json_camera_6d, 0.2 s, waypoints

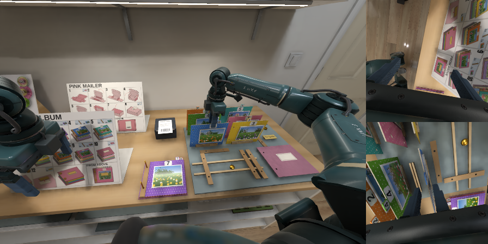R 136 3 569, 1 80 60, 11 60 -79, 26. L -349 122 323, -18 79 59, -7 -61 79, 108. Base. Camera 511, 0 -80 -61
{"right": {"position": [0.136, 0.003, 0.569], "rotation": [0.994, -0.071, 0.082, 0.108, 0.599, -0.794], "gripper": 0.026}, "left": {"position": [-0.349, 0.122, 0.323], "rotation": [-0.981, -0.098, -0.166, -0.073, -0.610, 0.789], "gripper": 0.108}, "base": [0.000, 0.000, 0.000]}

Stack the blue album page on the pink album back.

{"right": {"position": [0.136, 0.012, 0.575], "rotation": [0.993, -0.075, 0.090, 0.117, 0.598, -0.793], "gripper": 0.026}, "left": {"position": [-0.349, 0.122, 0.323], "rotation": [-0.981, -0.097, -0.166, -0.073, -0.610, 0.789], "gripper": 0.108}, "base": [0.000, 0.000, 0.000]}
